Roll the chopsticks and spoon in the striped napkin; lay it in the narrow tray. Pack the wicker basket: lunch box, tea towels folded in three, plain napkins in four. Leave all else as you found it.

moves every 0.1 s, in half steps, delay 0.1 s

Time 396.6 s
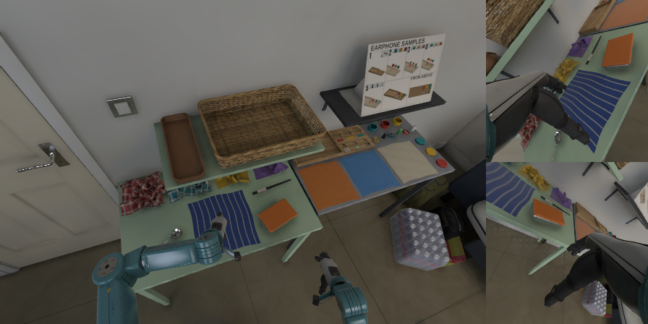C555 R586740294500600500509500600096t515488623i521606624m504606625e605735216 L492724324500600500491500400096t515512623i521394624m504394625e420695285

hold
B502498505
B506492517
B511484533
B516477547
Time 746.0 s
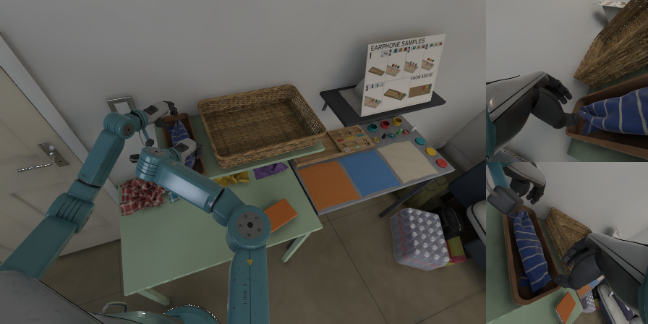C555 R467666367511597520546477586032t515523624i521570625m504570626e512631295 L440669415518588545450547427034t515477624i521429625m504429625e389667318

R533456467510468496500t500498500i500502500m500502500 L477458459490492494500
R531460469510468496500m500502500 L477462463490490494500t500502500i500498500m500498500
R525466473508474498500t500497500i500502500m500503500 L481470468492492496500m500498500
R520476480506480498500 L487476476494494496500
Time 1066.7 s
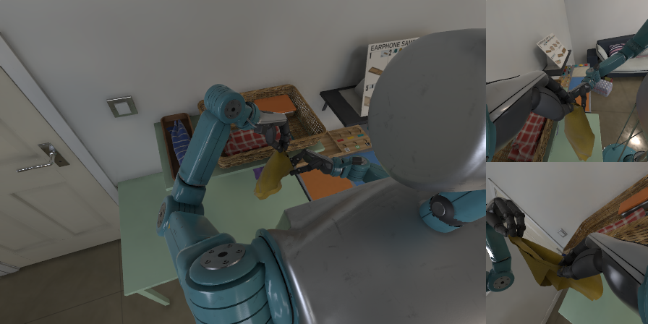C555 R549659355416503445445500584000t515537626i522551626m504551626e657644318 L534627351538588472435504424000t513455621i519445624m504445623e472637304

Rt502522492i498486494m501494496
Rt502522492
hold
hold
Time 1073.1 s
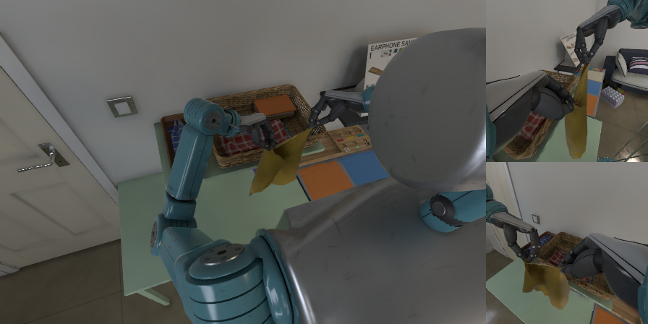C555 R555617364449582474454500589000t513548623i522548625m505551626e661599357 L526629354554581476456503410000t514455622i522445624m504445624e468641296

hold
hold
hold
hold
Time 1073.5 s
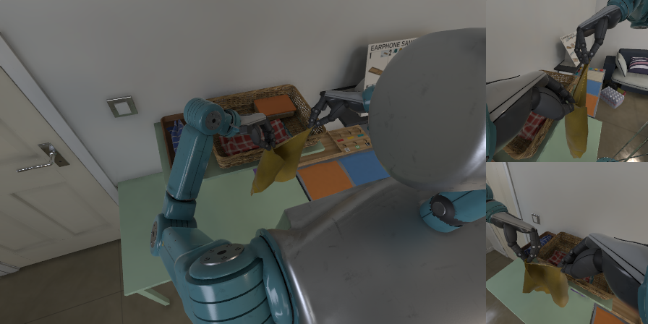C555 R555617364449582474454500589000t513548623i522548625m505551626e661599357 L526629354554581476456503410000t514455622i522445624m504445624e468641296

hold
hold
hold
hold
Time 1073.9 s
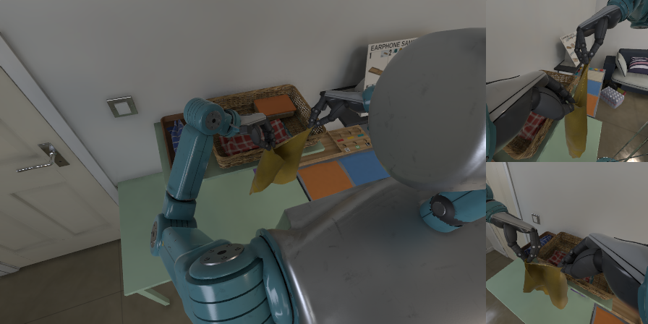C555 R555617364449582474454500589000t513548623i522548625m505551626e661599357 L526629354554581476456503410000t514455622i522445624m504445624e468641296

hold
hold
hold
hold
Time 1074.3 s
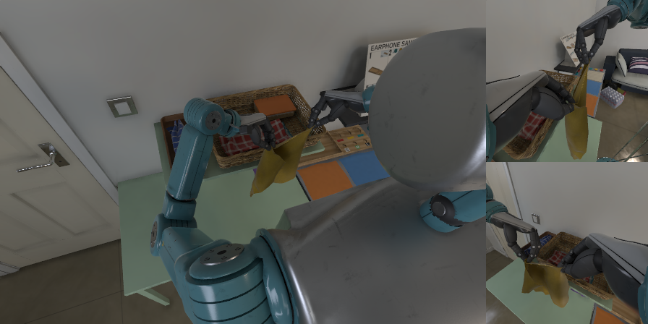C555 R555617364449582474454500589000t513548623i522548625m505551626e661599357 L526629354554581476456503410000t514455622i522445624m504445624e468641296

hold
hold
hold
hold
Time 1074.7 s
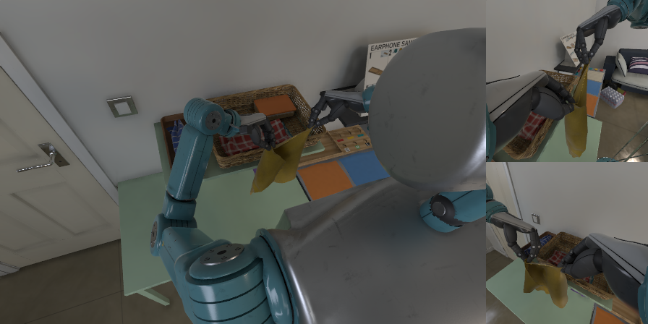C555 R555617364449582474454500589000t513548623i522548625m505551626e661599357 L526629354554581476456503410000t514455622i522445624m504445624e468641296

hold
hold
R496496500502500496500 L502506500
R490490498504500494500 L504510502500500498500
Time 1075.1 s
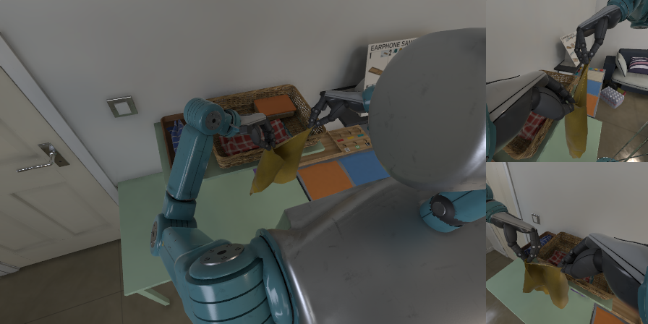C555 R555617364449582474454500589000t513548623i522548625m505551626e661599357 L526629354554581476456503410000t514455622i522445624m504445624e468641296

R486488498506500492500 L506516502
R484486498506500488500 L506518502498500496500
R484486498506500488500 L506514502
R486488498504500490500 L504510502498500496500e512510496
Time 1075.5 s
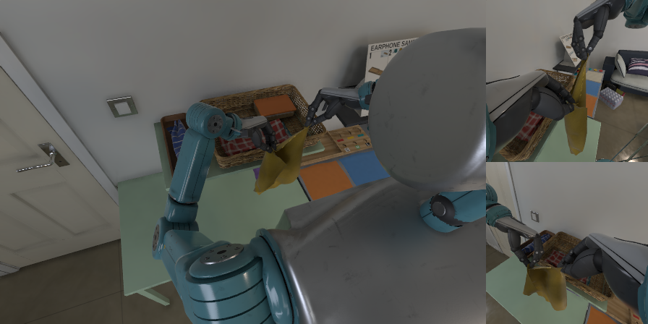C555 R552615363455587477454500589000t513548623i522548625m505551626e655598361 L527632354556579476456503410000t514455622i522445624m504445624e469643294

R490492500504500492500 Lt503488495i498510496m501504498
R494494500504500494500 L500504500t502501500i499502499m501499500
R494494498504500494500 L500502500500500498500t501513502i499493501m500492501
R494494498502500494500 Lt501511503i500496501m500496501
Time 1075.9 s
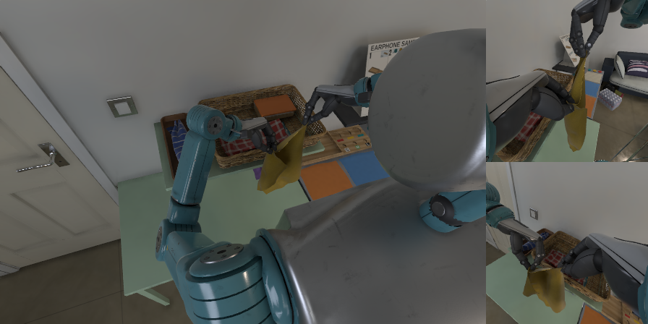C555 R550613363460589480454500589000t513548623i522548625m505551626e649596365 L527634355557578475456503410000t514457622i521444624m504444625e471644294

R496494500502500496500 Lt501515502i500490501m500491501
R496496500502500496500 L500498500498500498500t500505501i500496500m500497500
L500500500t500507500i500493500m500493500
R498500500 L498500500498500496500t500501500i500499500m500499500
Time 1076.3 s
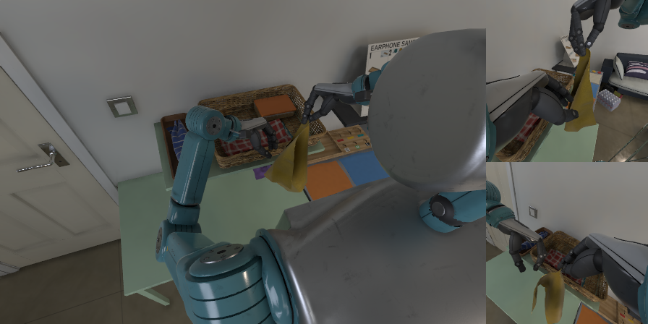C555 R549612363463591481454500589000t513548623i522548625m505551626e646595367 L527633355558577474456503410019t515470625i521436625m504436625e471644293

L494502498498498496500t500506500i500494500m500494500
L490504496496496494500t500502500i500498500m500499500
L482508492494494492500t500507500i500493500m500493500
L474512491494492490500t500502500i500499500m500499500
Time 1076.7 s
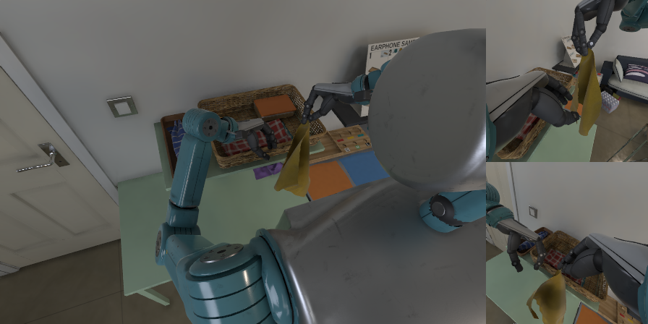C555 R549612363463591481454500589000t513548623i522548625m505551626e645594367 L526634354562574474458503409028t515475625i521432625m504432625e471645292

L468516489494492488500t500507500i500494500m500494500
L466518487492490486500t500502500i500499500m500499500
L466520485492488484500t500506500i500494500m500494500
L468520485492488484500t500501500i500498500m500498500
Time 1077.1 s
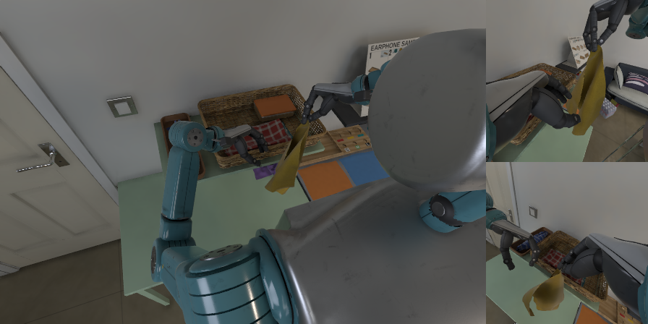C555 R549612363463591481454500589000t513548623i522548625m505551626e645595367 L519637352570567475465501406038t515480625i521427625m504427625e469647285

L472520487492488484500t500506500i500494500m500494500
L476522491494490486500t500504500
L482526490496490486500m500497500
L488530492496490484500
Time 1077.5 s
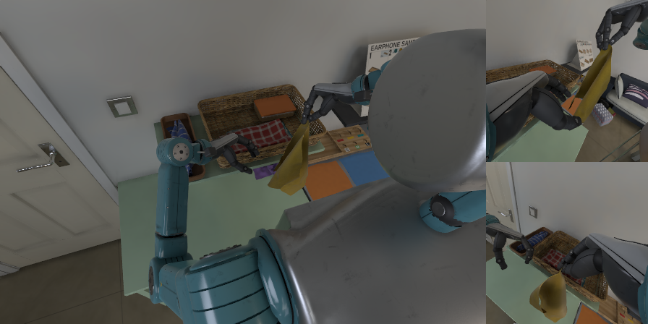C555 R549612363463591481454500589000t513548623i522548625m505551626e645595367 L514641349579557478473500404049t515485625i521421625m504421625e469650275

L490534492496490482500
L490540492496490482500
L492544490496488482500
L492548490496488480500
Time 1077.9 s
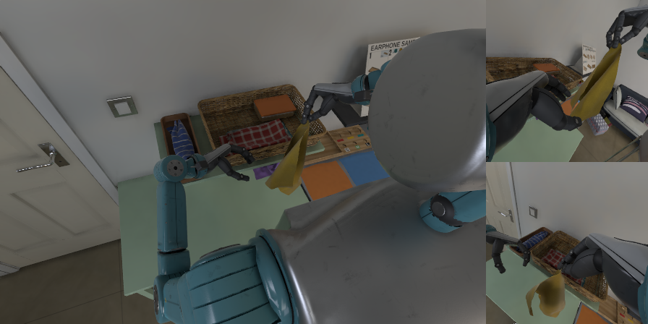C555 R549612363463591481454500589000t513548623i522548625m505551626e645595367 L512649348587546482480500402050t515485625i521421625m504421625e473653267

L492550490498490480500e535514467
L492552490498490480500
L494552492498490482500
L496550492498490482500
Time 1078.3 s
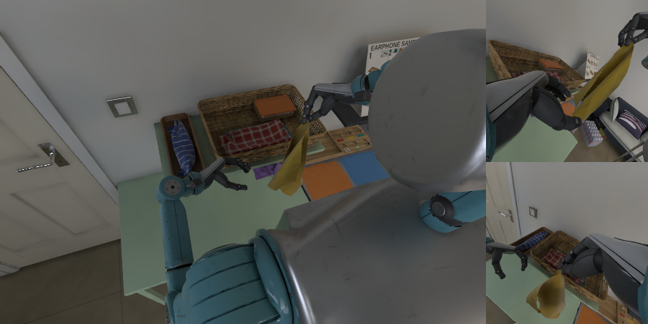C555 R549612363463591481454500589000t513548623i522548625m505551626e645595367 L510659346594532489488500401050t515485625i521421625m504421625e480656260

L496546492498490484500
L496542492498490484500
L496538494500492486500e510500488
L498534496500494488500e496498490
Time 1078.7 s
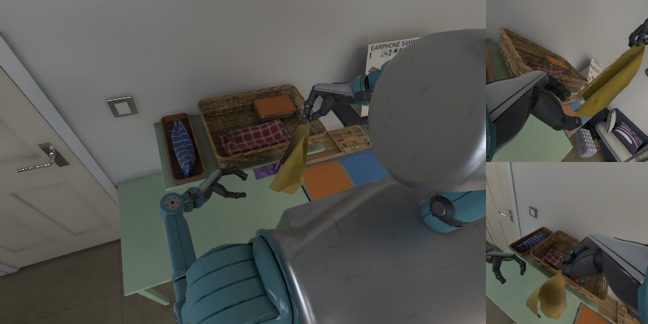C555 R549612363463591481454500589000t513548623i522548625m505551626e645595367 L510668344598519495495500400050t515485625i521421625m504421625e485658256

L498526496500496492500
L498518496500496494500
L498508498
hold
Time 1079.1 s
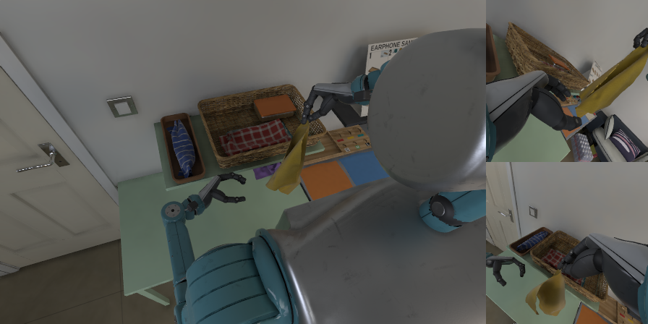C555 R549612363463591481454500589000t513548623i522548625m505551626e645595367 L509673344599514499499500400050t515485625i521421625m504421625e485658254

hold
hold
hold
hold
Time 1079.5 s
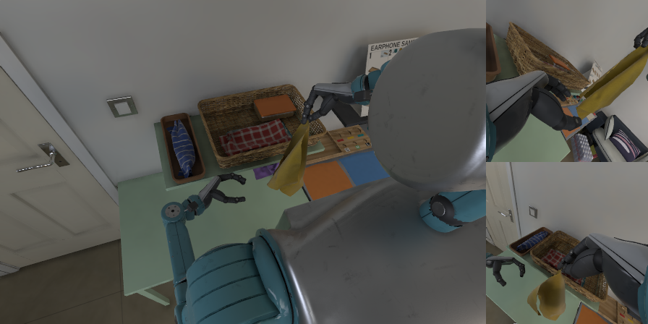C555 R549612363463591481454500589000t513548623i522548625m505551626e645594367 L509673344599514499499500400050t515485625i521421625m504421625e485658254

hold
hold
hold
hold
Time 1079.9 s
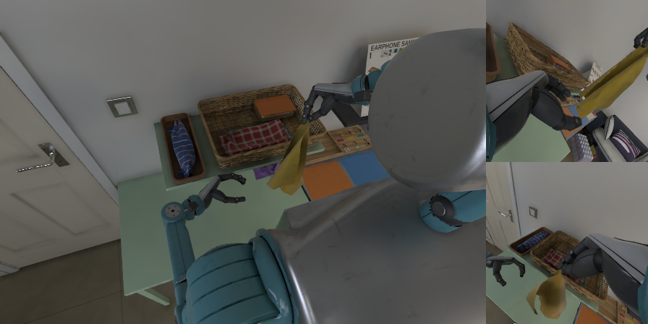C555 R549612363463591481454500589000t513548623i522548625m505551626e645594367 L509673344599514499499500400050t515485625i521421625m504421625e485658254

hold
hold
hold
hold
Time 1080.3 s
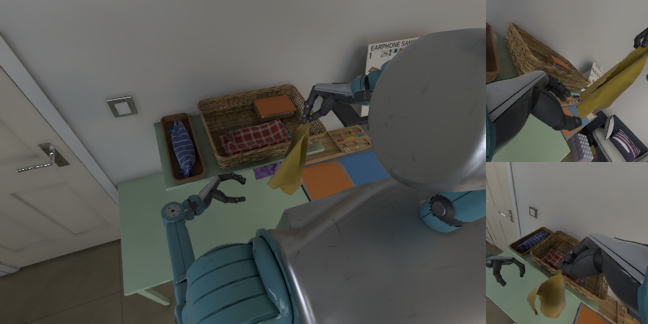C555 R549612363463591481454500589000t513548623i522548625m505551626e645594367 L509673344599514499499500400050t515485625i521421625m504421625e485658254

hold
hold
hold
hold
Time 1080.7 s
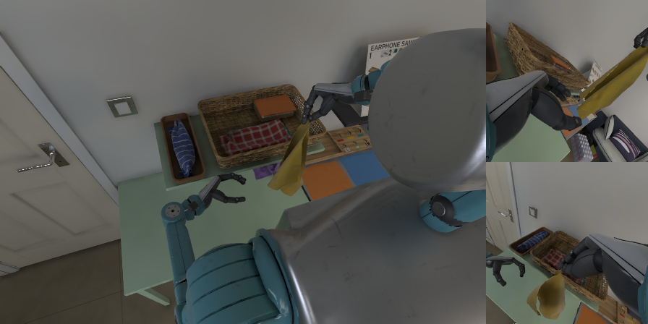C555 R549612363463591481454500589000t513548623i522548625m505551626e645594367 L509673344599514499499500400050t515485625i521421625m504421625e485658254

hold
hold
hold
hold
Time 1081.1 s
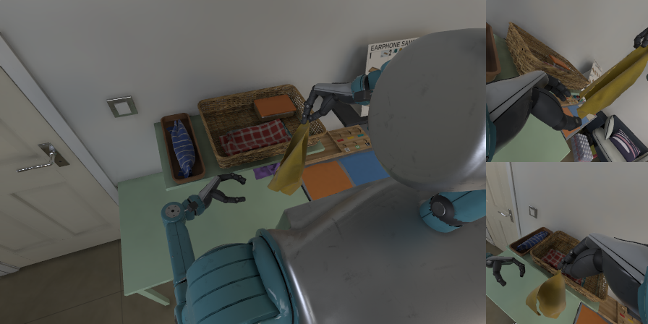C555 R549612363463591481454500589000t513548623i522548625m505551626e645594367 L509673344599514499499500400050t515485625i521421625m504421625e485658254

hold
hold
hold
hold
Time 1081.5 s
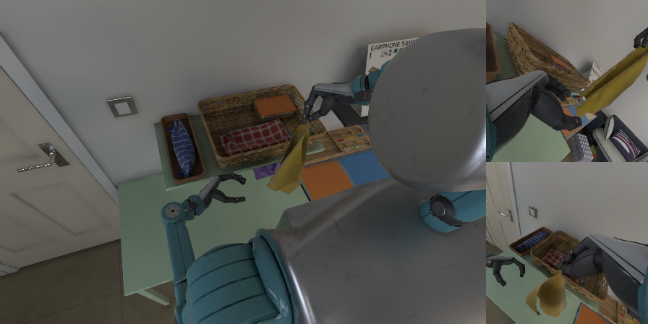C555 R549612363463591481454500589000t513548623i522548625m505551626e645594367 L509673344599514499499500400050t515485625i521421625m504421625e485658254

hold
hold
hold
hold
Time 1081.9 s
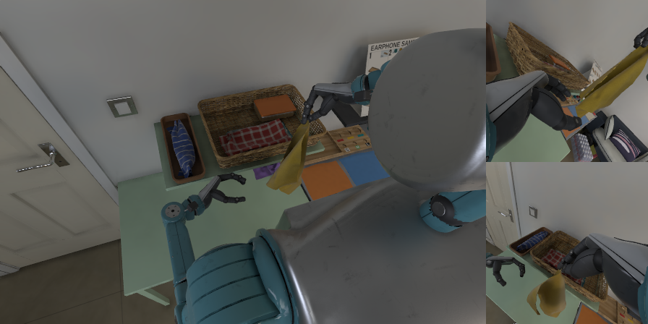C555 R549612363463591481454500589000t513548623i522548625m505551626e645594367 L509673344599514499499500400050t515485625i521421625m504421625e485658254

hold
hold
hold
hold
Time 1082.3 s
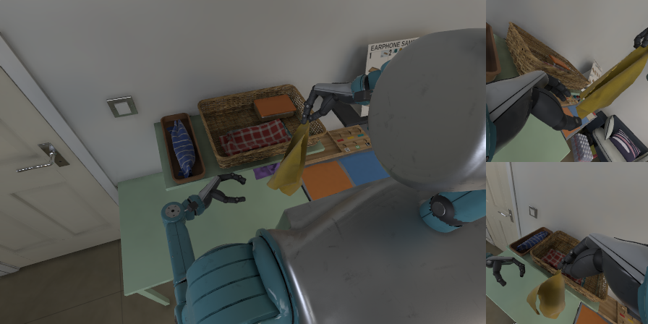C555 R549612363463591481454500589000t513548623i522548625m505551626e645594367 L509673344599514499499500400050t515485625i521421625m504421625e485658254

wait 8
Lt500499500i500501500m500501500
R498498496 L502500504
R496498494 L504500506500502498500t500498500i500503500m500503500
R494498492 L504500508500504496500t501496500m500501500
R492498490 L504500512500504496500t500498500m500502500
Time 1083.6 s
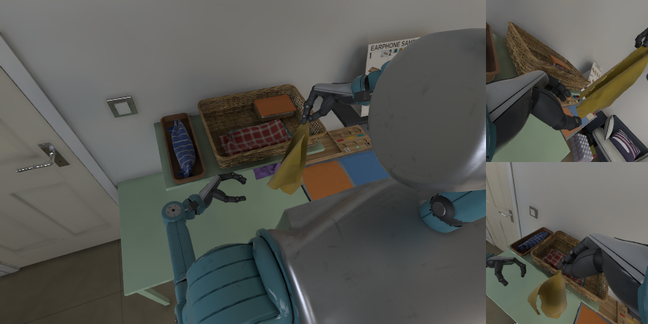C555 R548612363463591481454500589000t513548623i522548625m505551626e644594368 L510673344599513498498500400048t515484625i521422625m504422625e485658255

R490496486 L506502514500504498500t500497500i500502500
R488496484 L508502514500504496500t500492499i500505499m500504499
R488496484 L508500516500504496500t500499500i500501500m500501500
R490496484 L508500516500504496500t500494499i500504500m500503500e488496520
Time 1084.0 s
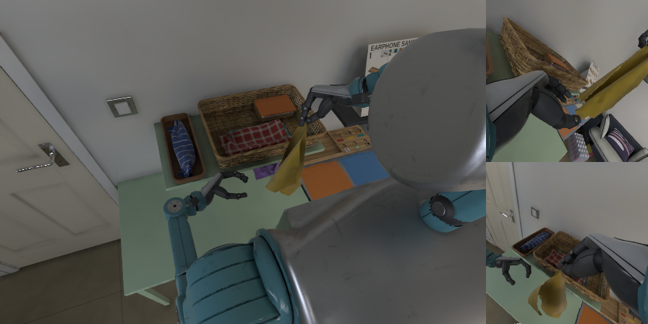C555 R546611360463591481454500589000t513548623i522548625m505551626e641594369 L511673347599510495495500400040t515480624i521425625m504424625e485658259

R490496484 L508500516500504496500t500501500i500501500
R488496484 L508502516500504496500t500497500i500502500m500501500
R488498484 L508500516500504496500t501492499i500505499m500503499
R490498486 L506500514498504496500t500501500i500500501m500501500e490498518
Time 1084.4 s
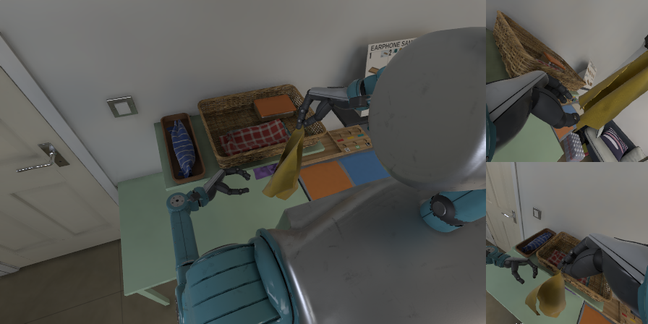C555 R544611357463591481454500589000t513548623i522548625m505551626e636593371 L513673350599507492492500400035t515477624i521428625m504427625e484657264

R492496488 L506500512498504496500t500497500i500502500m500502500e488498516
R492496490 L504502510500504496500t499502501
R494498492 L504500508t500499500
R496500494 L504500506t500493498i500506499m500502499
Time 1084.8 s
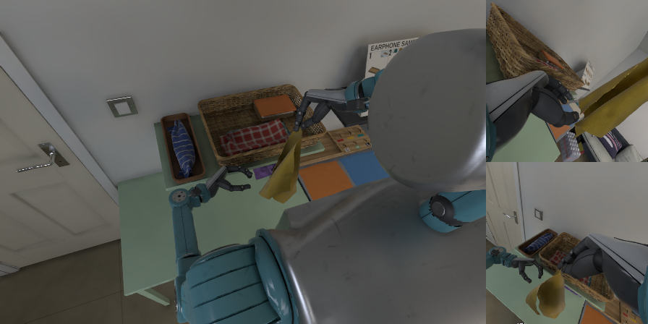C555 R542610354463591481454500589000t513548623i522548625m505551626e633593372 L514673353599504489489500401029t515474624i521430625m504429625e483657268

L502502502500500500500t500499500i500499500m500499500
Lt500496500i500502500m500501500
Lt501493499i500503499m500503500
Lt501492498i500505499
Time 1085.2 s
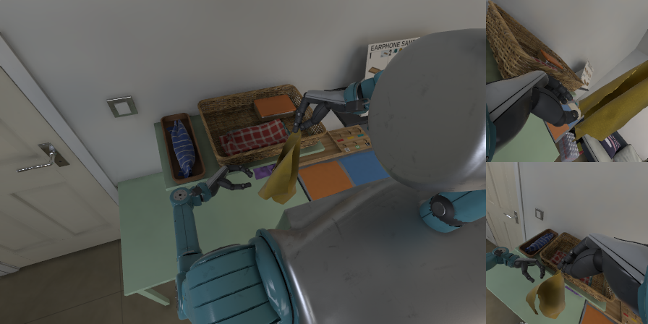C555 R541610353463591481454500589000t513548623i522548625m505551626e632592372 L515673353599503488488500401026t515471624i521432625m504429625e483657269

Lt500506501i500498501m500501501
Lt499509502
hold
hold
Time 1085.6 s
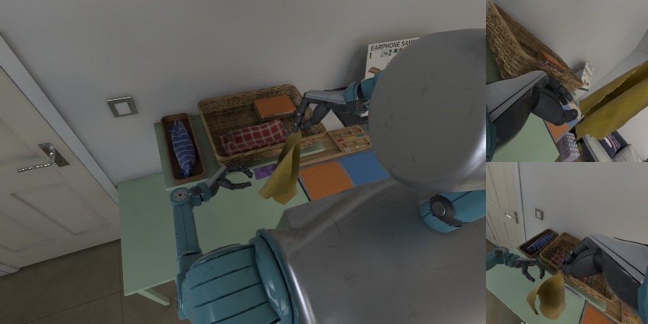C555 R541610353463591481454500589000t513548623i522548625m505551626e632592372 L515673353599503488488500401024t516471624i521433625m504432626e483657269

hold
hold
hold
hold
